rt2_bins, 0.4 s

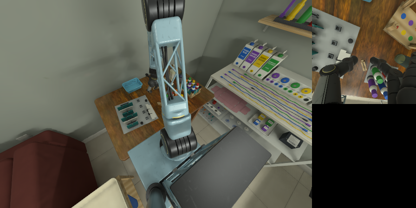R 593 -206 185, 18 -2 -98, 19 -98 5, 34, tips 0 -30 176, 30 124 157, 0 27 178, -30 124 157. Camera -1 163 948, 47 -32 -82, -56 -83 0

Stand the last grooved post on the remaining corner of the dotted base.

0 101 119 94 117 174 152 195 128 128 128 128 128 128 128 128 128 128 128 128
